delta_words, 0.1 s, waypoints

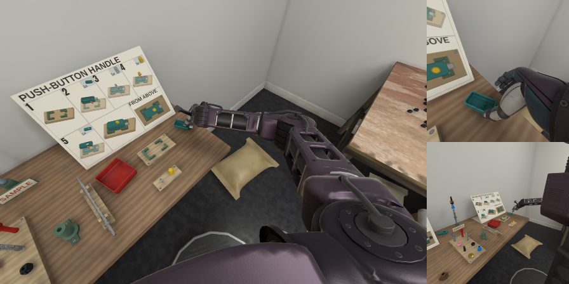R -107 533 494, -52 84 15, 27 0 96, 56, tips 13 5 105, 20 72 106, 5 74 105, -8 33 56, -18 33 50. Base. Head -18 55. Camera 1349, 0 82 57, 100 0 0

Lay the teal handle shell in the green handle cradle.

R up 1 close 9t500508500i500497500m500495500r500500501l500500499 B500500500 E501500
